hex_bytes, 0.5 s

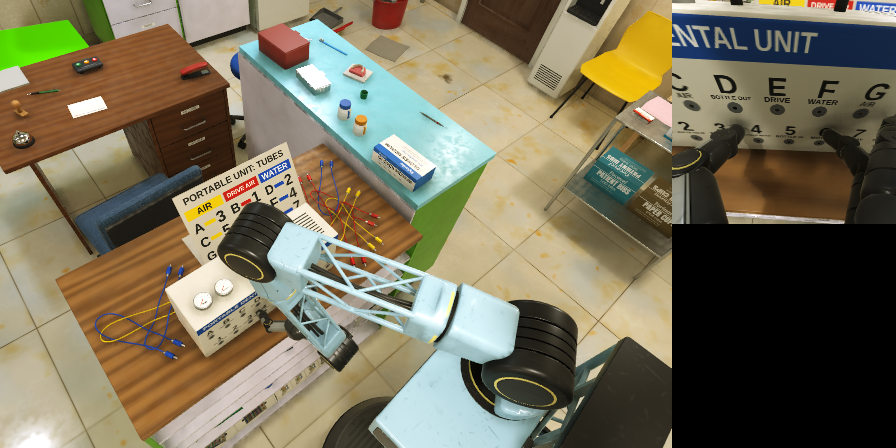R -57 1217 588, -60 44 67, 75 0 66, 106, tips 0 -65 175, 30 124 158, 0 64 177, -30 124 158. Base. Camera 1303, 8 80 59, 100 -9 0

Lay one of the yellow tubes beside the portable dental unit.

8148067928128047F76908008457F38007A884180076C7EE8007A88418048007FF
